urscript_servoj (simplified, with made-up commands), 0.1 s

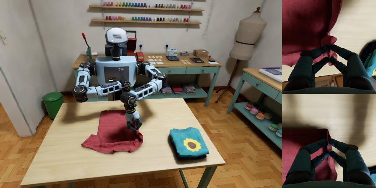R joints 77 7 -88 116 73 -85 19, 280 104 54, 4 22 -98, 1 98 22, 0, tips 19 -9 129, 19 6 129, -19 8 129, -19 -7 129. L joints 95 19 -95 76 87 -96 -29, 538 106 96, 3 20 -98, -8 98 20, 0, tips 19 10 130, 19 -5 129, -19 -7 129, -19 8 129. Torso joints 617. Base. Camera 1242 20 788, -84 14 -53, 14 99 4
right: servoj([1.3468, 0.1181, -1.5388, 2.0270, 1.2661, -1.4778, 0.3395])
right: rq_move(255)
right: set_thumb([0.019, -0.009, 0.129])
right: set_index([0.019, 0.006, 0.129])
right: set_middle([-0.019, 0.008, 0.129])
right: set_ring([-0.019, -0.007, 0.129])
left: servoj([1.6519, 0.3319, -1.6622, 1.3252, 1.5213, -1.6801, -0.5128])
left: rq_move(255)
left: set_thumb([0.019, 0.010, 0.130])
left: set_index([0.019, -0.005, 0.129])
left: set_middle([-0.019, -0.007, 0.129])
left: set_ring([-0.019, 0.008, 0.129])
set_torso([0.617])
set_base([0.000, 0.000, 0.0000])

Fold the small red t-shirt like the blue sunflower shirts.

right: servoj([1.3222, 0.2341, -1.5322, 2.1374, 1.2237, -1.4209, 0.3345])
right: set_thumb([0.019, 0.012, 0.116])
right: set_index([0.019, -0.026, 0.105])
right: set_middle([-0.019, -0.026, 0.104])
right: set_ring([-0.019, 0.026, 0.105])
left: servoj([1.6583, 0.1900, -1.6786, 1.2413, 1.4920, -1.7085, -0.6552])
left: set_thumb([0.019, -0.014, 0.116])
left: set_index([0.019, 0.027, 0.105])
left: set_middle([-0.019, 0.026, 0.105])
left: set_ring([-0.019, -0.026, 0.104])
